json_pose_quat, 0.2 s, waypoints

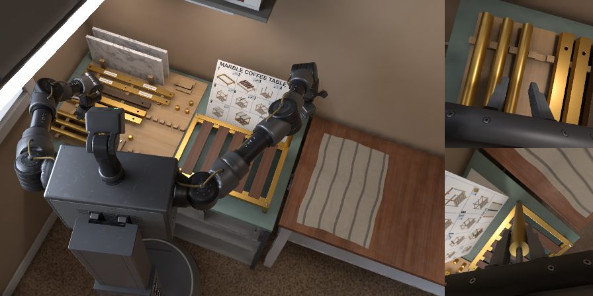R 583 -603 312, 0 0 -100, -80 -60 0, 26. L 604 370 94, 10 42 -90, 97 -24 0, 35. Base. Camera -477 -314 1849, 49 1 -87, 11 -99 5
{"right": {"position": [0.583, -0.603, 0.312], "rotation": [0.001, 0.895, -0.445, 0.001], "gripper": 0.026}, "left": {"position": [0.604, 0.370, 0.094], "rotation": [0.136, -0.769, -0.600, -0.173], "gripper": 0.035}, "base": [0.000, 0.000, 0.000]}

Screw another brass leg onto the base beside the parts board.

{"right": {"position": [0.582, -0.600, 0.312], "rotation": [0.003, 0.758, -0.653, 0.003], "gripper": 0.017}, "left": {"position": [0.603, 0.371, 0.093], "rotation": [0.135, -0.769, -0.600, -0.173]}, "base": [0.000, 0.000, 0.001]}
